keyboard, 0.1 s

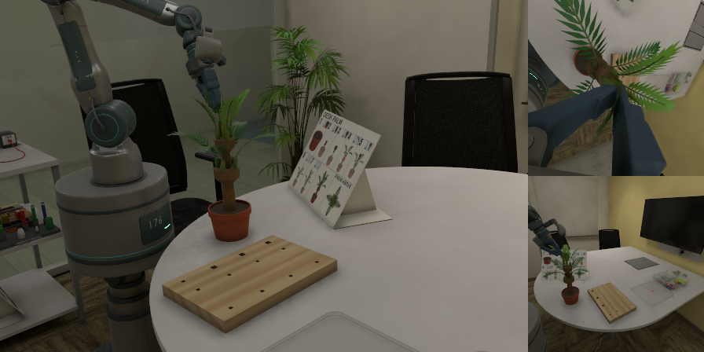R -144 271 1488, 28 88 -39, 45 -48 -75, 2. Base. Camera 652, -2 31 95, 100 5 0

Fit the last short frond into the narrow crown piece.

> f5 x2
